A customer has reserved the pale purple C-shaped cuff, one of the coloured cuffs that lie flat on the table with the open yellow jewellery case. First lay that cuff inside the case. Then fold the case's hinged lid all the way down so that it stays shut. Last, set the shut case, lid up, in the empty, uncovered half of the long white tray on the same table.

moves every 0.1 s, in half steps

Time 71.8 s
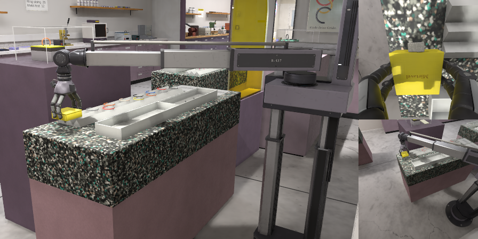C517 R374607628500600500551500586088t518445648i518550647m482550647r482446647e399545629

hold
R523500503
R547500510
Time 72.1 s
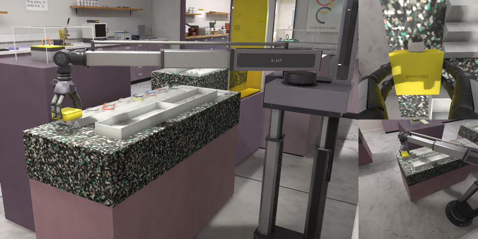C517 R374607628500600500551500586088t518445648i518550647m482550647r482446647e400545629

R581498516
R599498520
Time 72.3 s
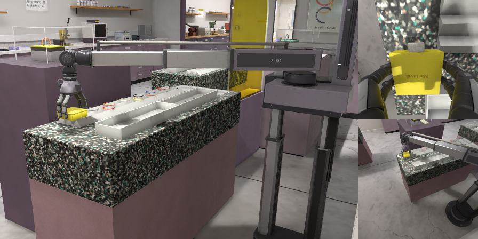C517 R382607629500600500551500586088t518445648i518550647m482550647r482446647e407545631

R611500522
R612500524
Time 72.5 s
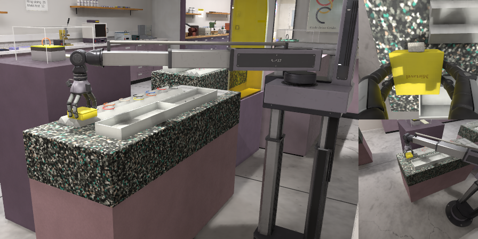C517 R393607631500600500551500586088t518445648i518550647m482550647r482446647e419545633

R612500524
R610500523
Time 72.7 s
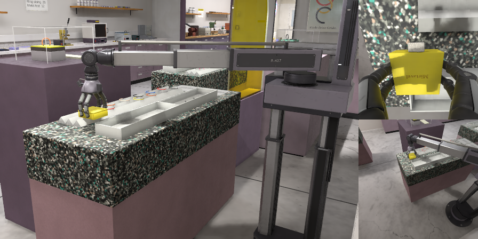C517 R402607633499600500551500586088t518445648i518550647m482550647r482446647e430545635

R611500522
R610500523
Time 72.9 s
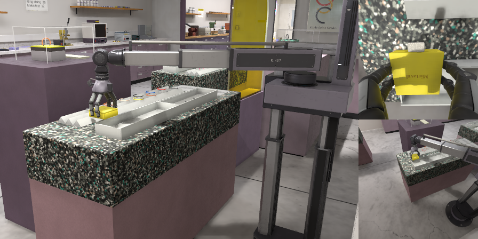C517 R414607636499600500551500586088t518445648i518550647m482550647r482446647e442545637

R610500523
R604500522
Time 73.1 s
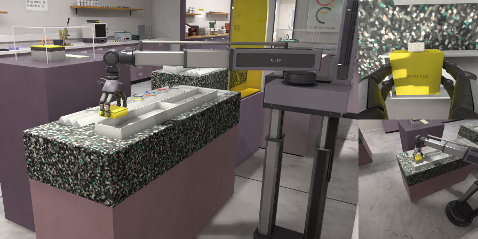C517 R425607638499600500551500586088t518445648i518550647m482550647r482446647e453545639

R589500516499502498500
R564500512
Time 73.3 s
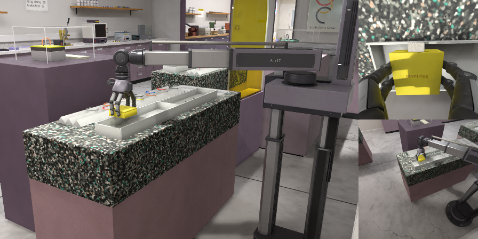C517 R438607640500600500551501586088t518445648i518550647m482550647r482446647e463545641

R534500508
hold
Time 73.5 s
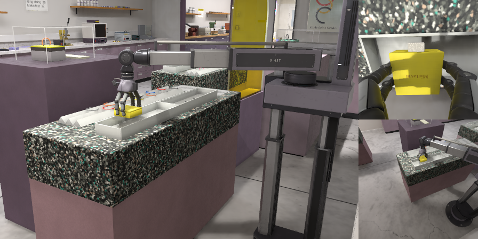C517 R442607641500600499551501586088t518445648i518550647m482550647r482446647e467545642

hold
hold
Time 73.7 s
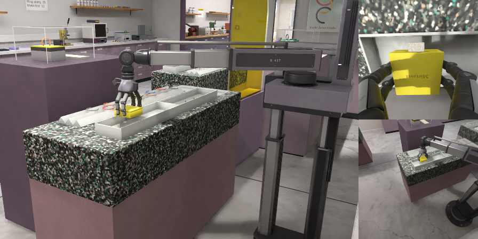C517 R442607642500600499551501586088t518445648i518550647m482550647r482446647e467545642

hold
R500500500
R500510500e501510497
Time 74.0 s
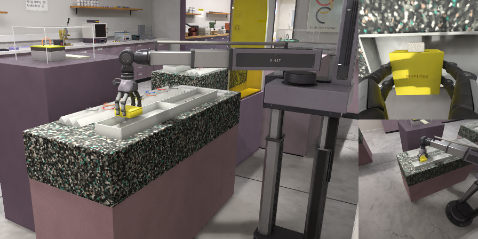C517 R442607642500600499551500586088t518445648i518550647m482550647r482446647e467545642

R500526500e501526497
R500544500e502540499
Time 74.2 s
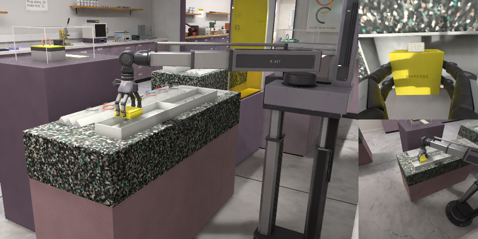C517 R442608642500600499551500586088t518445648i518550647m482550647r482446647e467547642

R500554500e502548499
R500558500e502548499
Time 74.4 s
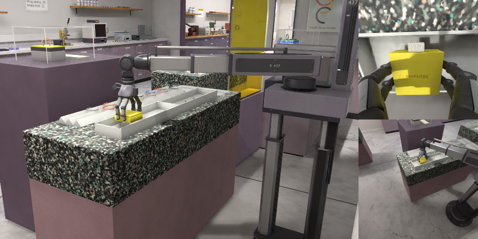C517 R442613641500600499551500586088t518445648i518550647m482550647r482446647e467552642

R500554500e502548499
R500542500e502544499
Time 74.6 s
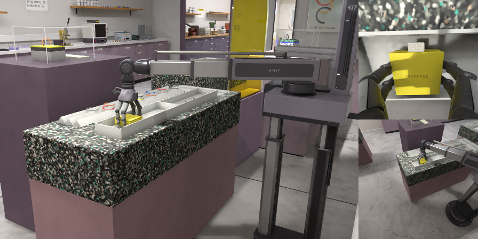C517 R442619641500600499551500586088t518445648i518550647m482550647r482446647e467557642

R500524500e502524499
hold
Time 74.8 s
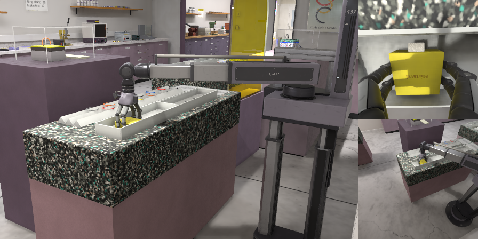C517 R442622641500600499551500586088t518445648i518550647m482550647r482446647e467561642

hold
hold
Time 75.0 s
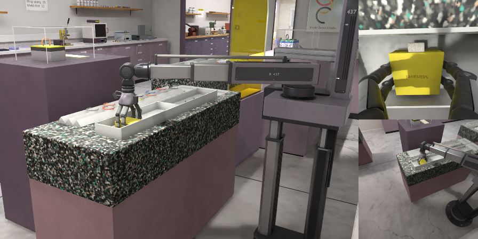C517 R442622641500600500551500586088t518445648i518550647m482550647r482446647e467560642

hold
R500500500500500500500t500508501i500487500m500487500r500517501
Rt500501500i500499500m500499500r500502500
Rt500499500i500501500m500501500r500499500
Rt500499500i500501500m500501500r500499500
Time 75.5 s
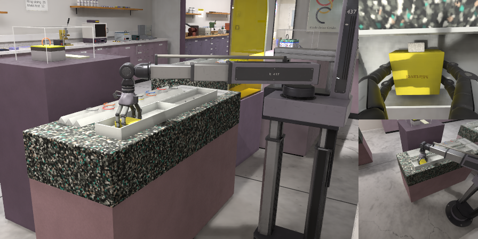C517 R442622641500600500551500586094t518443647i518553647m482552647r482443646e467560642

Rt500498500i500501500m500501500r500498500
Rt500498500i500502500m500502500r500498500
Rt500493499i500510500m500510500r500492500
Rt500492499i500512500m500512500r500491500
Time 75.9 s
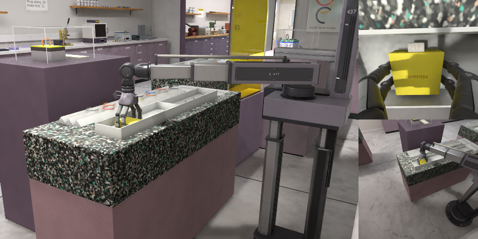C517 R442622641500600500551500586098t518441647i518555647m482555647r482441647e467560642

R500500500t500494500r500494500
Rt500498500i500504500r500499500
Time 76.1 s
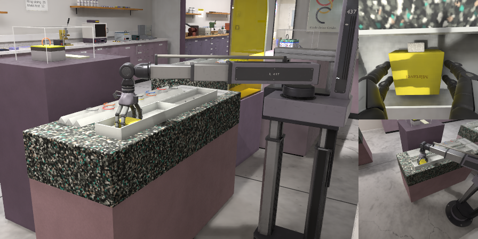C517 R442622641500600500551500586112t518435647i518563647m482563647r482435647e467560642

hold
hold
hold
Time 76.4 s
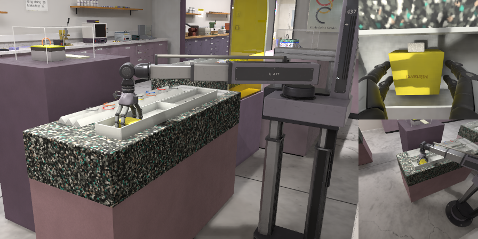C517 R442622641500600500551500586113t518435647i518564647m482565647r482436647e467560642

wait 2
R500494500e500494500
R500482500e500482500
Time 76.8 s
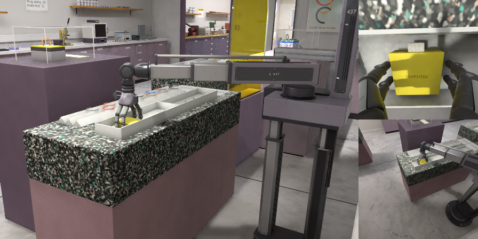C517 R442622641500600500551500586113t518435647i518564647m482565647r482436647e467560642

R500464500e500466500
R500450500e500456500
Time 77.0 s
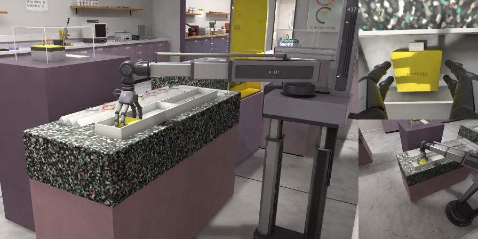C517 R442619641500600500551500586113t518435647i518564647m482565647r482436647e467557642

R500440500e500452500
R500440500e500454500
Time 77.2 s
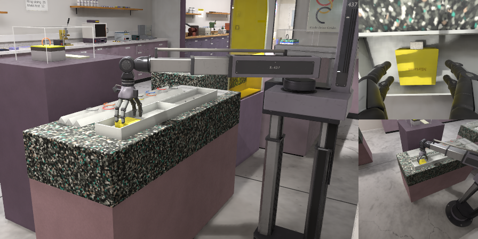C517 R442613641500600500551500586113t518435647i518564647m482565647r482436647e467552642

R500438500e500452500
R500438500e500454500
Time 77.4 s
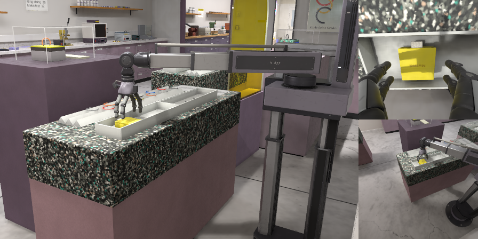C517 R442608641500600500551500586113t518435647i518564647m482565647r482436647e467547642

R500438500e500454500
R500440500e500454500
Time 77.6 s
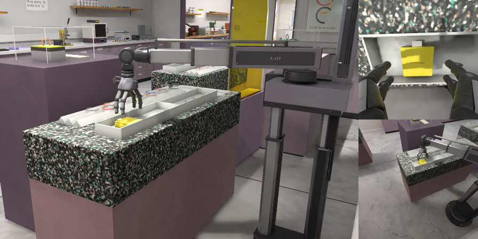C517 R442603641500600500551500586113t518435647i518564647m482565647r482436647e467542642

R500440500e500454500
R500440500e500454500
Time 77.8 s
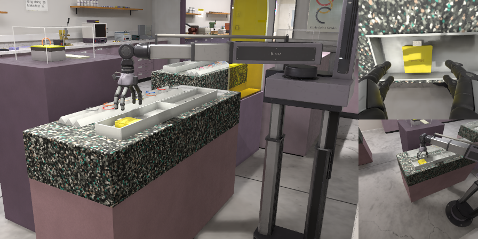C517 R442598641500600500551500586113t518435647i518564647m482565647r482436647e467537642

R500448500e500454500
R500462500e500462500
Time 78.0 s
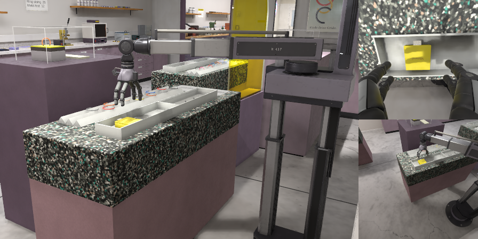C517 R442593641500600500551500586113t518435647i518564647m482565647r482436647e467532642

R500480500e500480500
hold
